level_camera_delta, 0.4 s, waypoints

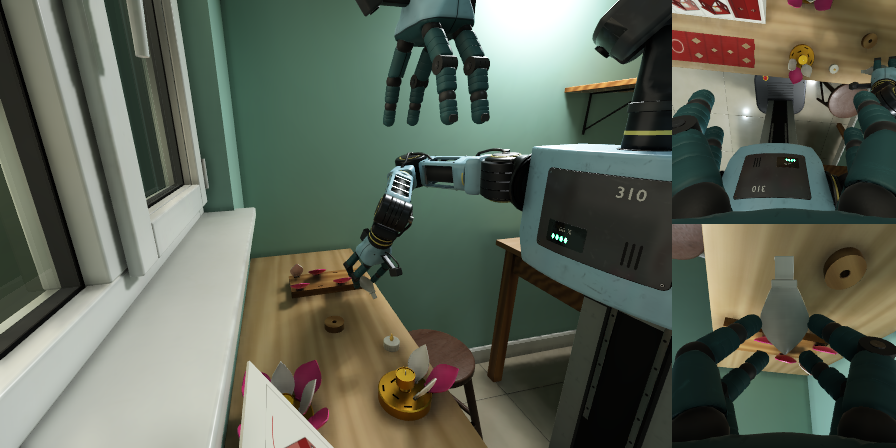R 59 369 729, -26 88 41, -84 0 -54, 37, tips 19 -26 131, 19 27 131, -19 22 130, -19 -22 130. L 110 -13 391, 0 100 0, -29 0 96, 112, tips 19 66 131, 19 -66 131, -19 -66 131, -19 66 131. Base. Camera 498, -1 30 95, 100 3 0

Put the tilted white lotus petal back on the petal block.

R502502635552529525485t500503499i500495499m500500500r500500500 L500500500500500500500 B500500500
